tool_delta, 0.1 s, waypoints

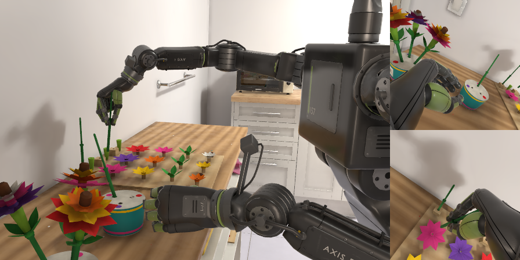R -257 238 1097, 0 98 -20, -100 2 9, 0, tips 13 38 125, 24 51 126, 6 53 125, -10 41 60, -21 40 54. L -52 289 643, -36 40 84, 93 16 32, 11, tips 15 -34 124, 21 -60 125, 4 -60 125, -12 -60 122, -28 -62 109. Base. Camera 419, 0 23 97, 100 -1 0

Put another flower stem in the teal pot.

R564459500506493484500t502509497i500497499m500499500r501500500l500500500 L500499500500500500499t500500500i500501499m500500500r500500500l500500500 B500500500
